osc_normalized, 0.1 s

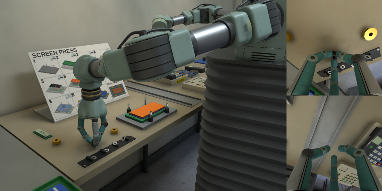R 542 -212 920, 0 0 -100, -24 -97 0, 25, tips 0 -20 147, 18 10 147, -18 10 146. L 470 437 822, 0 0 -100, -19 -98 0, 13, tips 0 14 147, 13 -7 147, -13 -7 147. Base. Camera -4 975 1229, 45 -83 -34, -88 -48 0

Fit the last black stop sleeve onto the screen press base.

[0.000, 0.000, 0.000, 0.000, 0.000, 0.000, 0.65, 0.000, 0.000, 0.000, 0.000, 0.000, 0.000, 0.000, 0.000, 0.000, 0.000, 0.001, 0.035, 0.000, 0.000, 0.000, 1.00, 0.000, 0.000, 0.000, 0.000, 0.000, 0.000, 0.000, 0.000, 0.000, 0.000, 0.000, 0.000]
